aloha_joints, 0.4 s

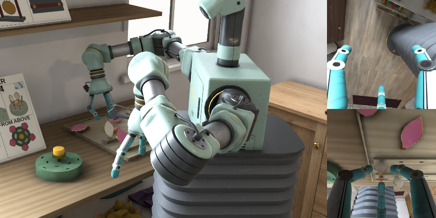R joints 96 79 -109 86 -106 107 -40, 364 -511 109, -21 26 -94, -97 -20 16, 46, tips 0 -31 147, 27 15 146, -27 16 146. L joints 102 63 -68 144 -107 131 -51, 270 266 289, 0 0 -100, 0 -100 0, 142, tips 0 82 147, 71 -41 147, -71 -41 147. Torso joints 369. Base. Camera 371 1390 862, -11 -93 -35, -99 10 6
[1.786, 1.104, -1.184, 2.518, -1.862, 2.282, -0.899, 1.00, 0.000, 0.082, 0.147, 0.071, -0.041, 0.147, -0.071, -0.041, 0.147, 1.681, 1.380, -1.903, 1.494, -1.848, 1.869, -0.705, 0.33, 0.000, -0.031, 0.147, 0.027, 0.015, 0.146, -0.027, 0.016, 0.146, 0.369, 0.000, 0.000, 0.000]

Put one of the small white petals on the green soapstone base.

[1.785, 1.105, -1.184, 2.519, -1.862, 2.281, -0.898, 1.00, 0.000, 0.082, 0.147, 0.071, -0.041, 0.147, -0.071, -0.041, 0.147, 1.649, 1.361, -1.970, 1.504, -1.773, 1.752, -0.662, 0.21, 0.000, -0.021, 0.147, 0.018, 0.011, 0.146, -0.018, 0.011, 0.146, 0.369, 0.000, 0.000, 0.000]
